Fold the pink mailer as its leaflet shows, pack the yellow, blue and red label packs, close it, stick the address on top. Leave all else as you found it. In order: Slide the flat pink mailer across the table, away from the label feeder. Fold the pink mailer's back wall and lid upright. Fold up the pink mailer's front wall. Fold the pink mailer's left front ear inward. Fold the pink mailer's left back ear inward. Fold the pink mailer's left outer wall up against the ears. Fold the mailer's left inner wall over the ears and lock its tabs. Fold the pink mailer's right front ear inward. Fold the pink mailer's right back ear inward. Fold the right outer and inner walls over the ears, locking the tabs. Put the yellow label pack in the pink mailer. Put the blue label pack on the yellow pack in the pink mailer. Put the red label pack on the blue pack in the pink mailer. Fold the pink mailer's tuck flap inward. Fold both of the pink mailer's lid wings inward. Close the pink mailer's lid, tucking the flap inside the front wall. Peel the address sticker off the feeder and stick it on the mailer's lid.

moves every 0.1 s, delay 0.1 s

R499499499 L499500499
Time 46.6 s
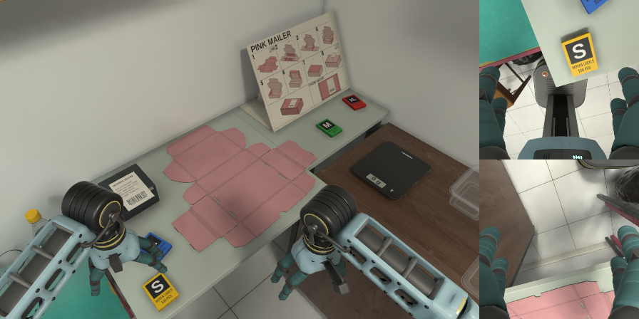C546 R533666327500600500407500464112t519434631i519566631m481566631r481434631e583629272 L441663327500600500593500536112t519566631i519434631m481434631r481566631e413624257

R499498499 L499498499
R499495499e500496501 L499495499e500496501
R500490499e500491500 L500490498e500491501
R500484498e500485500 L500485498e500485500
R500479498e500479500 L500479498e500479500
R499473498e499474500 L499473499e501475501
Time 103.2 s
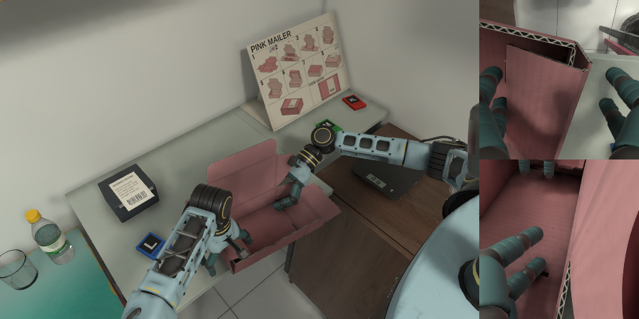C546 R519689392434552445432492573029t519477631i519522631m481523631r481478631e620645387 L488689353509599507424512437100t519553631i519437631m481436632r481553631e463631276

L494503508503513496500i500508500
Ri500495499 Li500509501m500501500
Li500511501m500498499
Li500512502m500497499
Li500513502
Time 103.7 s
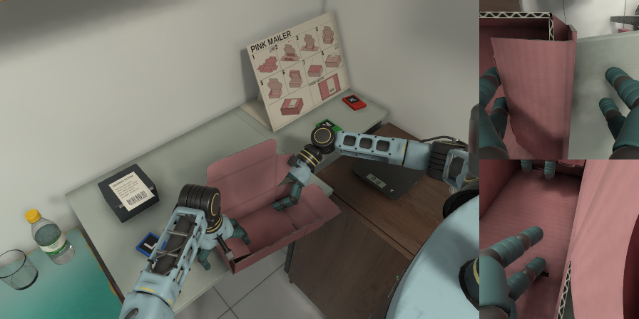C546 R519689392434552445432492573030t519477631i519523631m481523631r481478631e620645387 L486690355515598509415518450097t519553631i519440630m481436632r481553631e463631276

Rr500481503 Li500513502
Lt500485500i500500502m500500499r500489501
Lt500474500m500511503r500485501
Lt500480501i500505501m500515504r500485501
Lt500485502i500512503m500515504r500487501
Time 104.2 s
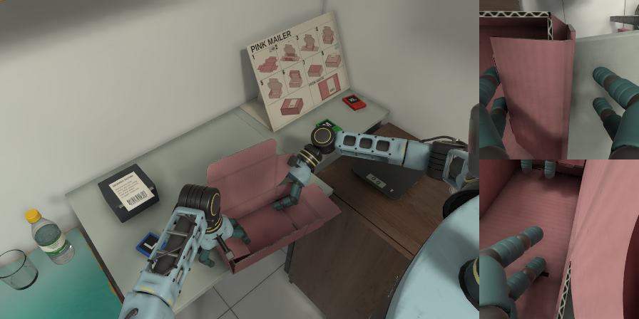C546 R519689392435552445432492573030t519477631i519523631m481523631r481478631e620645387 L486690355515598509415518450078t519532632i519438630m481440633r481541632e463631276

Lt500487501i500512502m500515503r500489501
Rr500480503 Lt500486500m500515503r500490501
Lt500484498m500515502r500490500
Ri500495500 Lt500487498m500515502r500490500
Lt500484497m500515502r500490499
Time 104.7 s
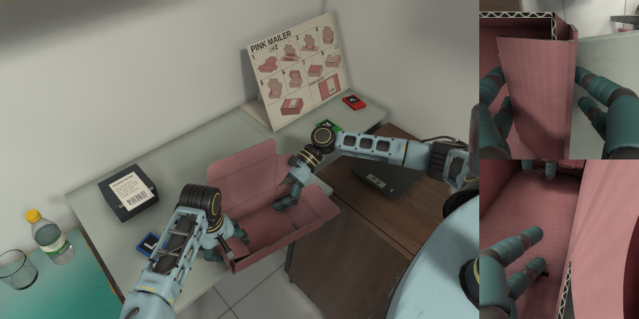C546 R519689392434551445432492573030t519477631i519523631m481523631r481478631e620645387 L486690355515598509415517450058t519517633i519443631m481446634r481528633e463631276

L497500500t500484496r500490499
Ri500495499
hold
Lt500490496r500491499
L498499501501499499500t500485493r500491499
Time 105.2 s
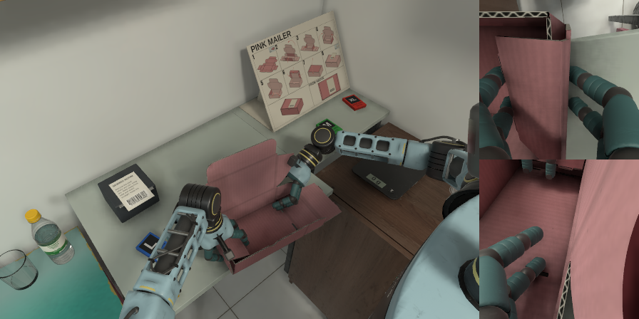C546 R519689393434551445432492573029t519477631i519523631m481523631r481477631e620645387 L486690355514599508415517450055t519514633i519443631m481445634r481518632e463631276

Ri500496499 Lt499481490r500491498
Lt500487495i500514502m500505501r500487494
L499499501t500480490i500532501m500524501r500475486
Rr500480504 Lt500474486i500548497m500542499r500466478
Lm500543498r500468479
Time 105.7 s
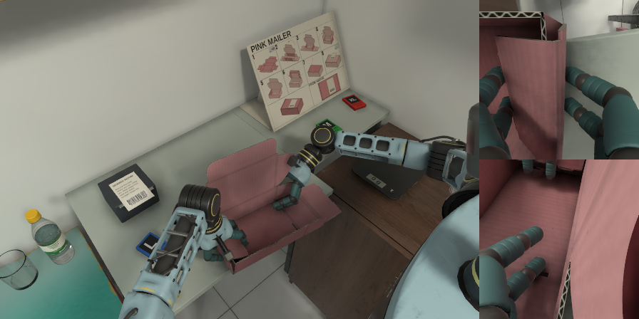C546 R519689393434551445432492573029t519477631i519523631m481523631r481477631e620645387 L485690355514599508415516450050t519510631i519444631m481446634r481511630e463631276

Ri500496499 Lm500539498r500471481
Rr500480503 Lt500478489i500530488m500526489r500471482
Ri500497499 Lt500481491i500523489r500471483
Li500521490
hold
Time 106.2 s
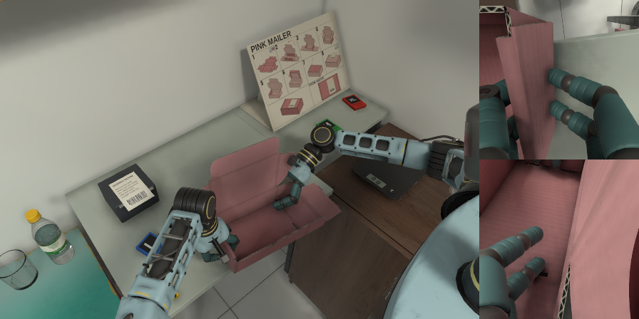C546 R519689393435552445432492573029t519477631i519522631m481523631r481476631e620645387 L483690353514599508415517449003t519495626i519476631m481477632r481495626e462631275

hold
R500516497 L507497506
R501514497502502500500 L506497505
R504507501501511499500i500498499
R509497506500519498500
R521486514499520499500r500481504
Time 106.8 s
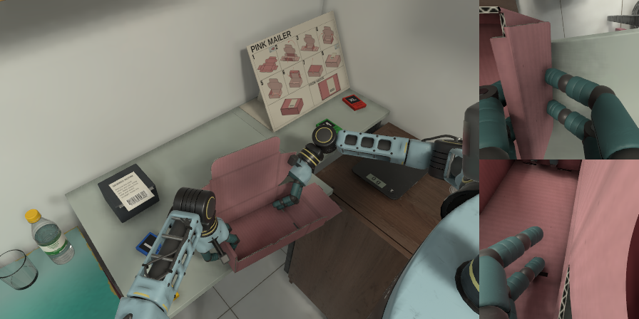C546 R520689394433553448435493576028t519477631i519522630m481523631r481476631e622644387 L483691354514599509415517449003t519492626i519474631m481474632r481492626e462631274

R532475521499515500500i500501501r500483503 L505497503
R543466527499509502500i500502501r500489501 Lt500489493i500527489m500524492r500481485
R550462529499503503500r500510498e533458500 L500500497
R554461524496499507500r500516497 L500500495500499500500
R554462514492495510500r500516497 L501501494500497500500
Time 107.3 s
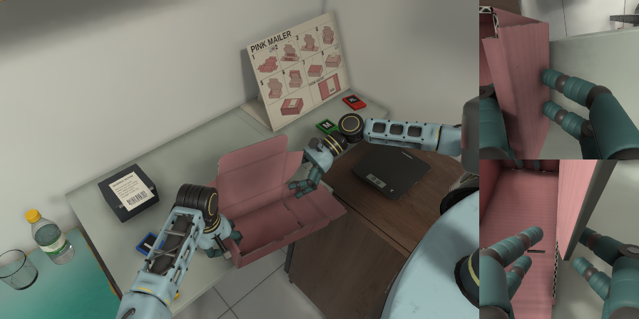C546 R534679403425552459449494586029t519477631i519522631m481523631r481464634e637633387 L485690355515598509415518450002t519490625i519472631m481471632r481489624e462631275

R541466487485489516500e517485493 L503500491500494500500
R526472463481484519500e510513486 L504500487500492500500i500529489m500526491r500483487
R513481461484486517500e504525486 L505500484500491500500
Re501523489 L505500484500490500500
R503495487 L505500486500491500500
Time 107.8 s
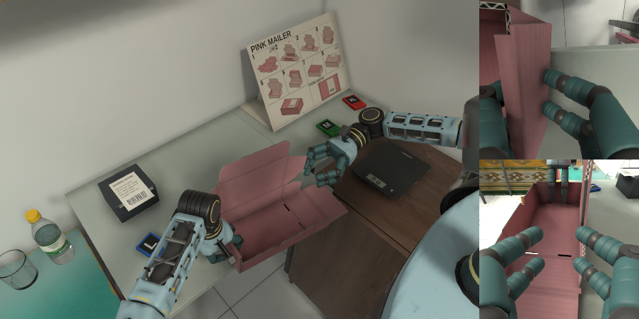C546 R546668397424528441438498579031t519477631i519524631m481523631r481476632e644627384 L486690351514598510420518443003t519491626i519473631m481470632r481488624e461631271

L504501490500493500500i500527490r500485489
R501499497
L501501496499497499500
Ri500497500
hold
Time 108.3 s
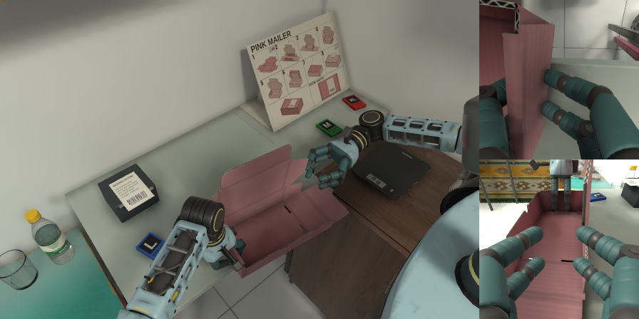C546 R547667395425524439436499577032t519477631i519525631m481523631r481476631e644630382 L487690348514598511424518438003t518492626i519473631m481469632r481487624e460632268

Ri500496499 Lt501487491m500529490r500487489
L500499499
hold
Ri500496499
Ri500496499 Lr500488491
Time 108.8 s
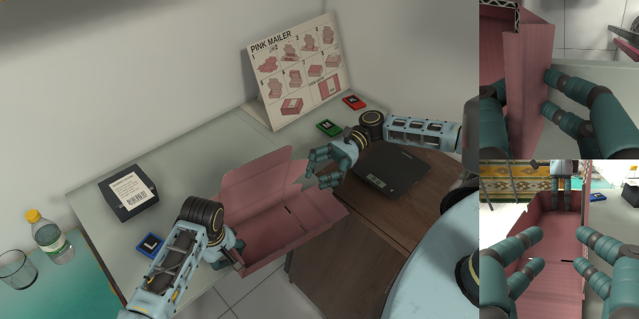C546 R547667395425524439436499577031t519477631i519524631m481523631r481476631e644630382 L487690348514598511424518438003t519492626i519473631m481469632r481487624e460632268

L500498498
Ri500496499
hold
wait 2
Rt500488500i500509500m500512500r500489500 L499500498500497500500
Rt500476500i500524500m500523501r500477500 L498501497499496500500
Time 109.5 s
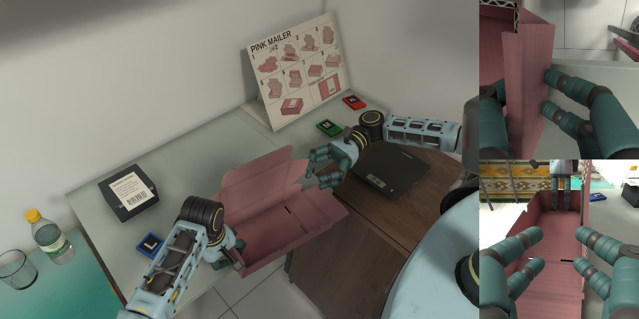C546 R547667395425524439436499577031t519477631i519523631m481523631r481476631e644630382 L487689348514598511424518438003t519492626i519473631m481469632r481487624e460632268

Rt500476500i500531499m500524501r500476500 L497502496498494499500
Ri500528497m500517499 L496504495498492498500
Ri500519496m500509499 L496506495497491498500
R497499496i500504499 L495507494497490498500i499528488m499528491
R482500485499500501500i500495502e494518496 L496508495498492498500
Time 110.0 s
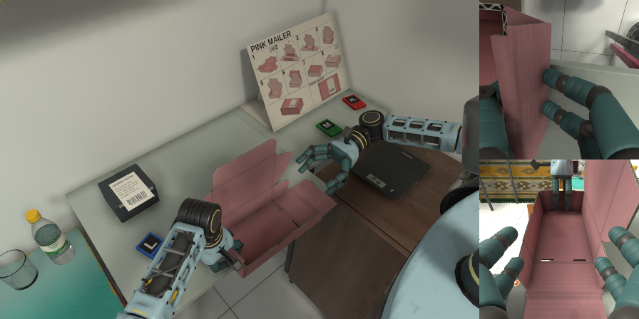C546 R547667395425524439436499577090t519451631i519558629m481548631r481452632e644630382 L486691347514598510429517431002t519491626i519472631m481470631r481488625e460632267

R464500471i500491502e487528495 L496507495498493499500e499500498
R450500461498500502500e481534495 L498505497499496499500
R443499456498500503500
R440500454 L499502498
R439500454498500503500
